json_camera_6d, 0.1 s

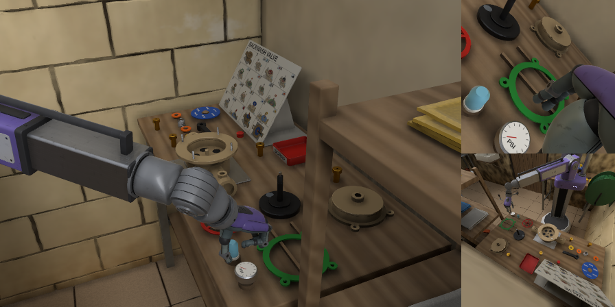R 28 197 864, 4 87 49, 80 -32 50, 65, tips 15 8 122, 24 88 123, 6 88 123, -9 32 78, -18 33 70. Base. Camera 694, -4 -87 -49
{"arm": {"position": [0.028, 0.197, 0.864], "rotation": [-0.593, -0.379, 0.710, 0.804, -0.318, 0.501], "gripper": 0.065, "thumb": [0.015, 0.008, 0.122], "index": [0.024, 0.088, 0.123], "middle": [0.006, 0.088, 0.123], "ring": [-0.009, 0.032, 0.078], "little": [-0.018, 0.033, 0.070]}, "base": [0.000, 0.000, 0.000]}

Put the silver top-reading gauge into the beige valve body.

{"arm": {"position": [0.029, 0.201, 0.862], "rotation": [-0.592, -0.375, 0.713, 0.805, -0.317, 0.501], "gripper": 0.065, "thumb": [0.015, 0.008, 0.122], "index": [0.023, 0.088, 0.123], "middle": [0.006, 0.088, 0.123], "ring": [-0.009, 0.031, 0.078], "little": [-0.018, 0.033, 0.071]}, "base": [0.000, 0.000, 0.000]}
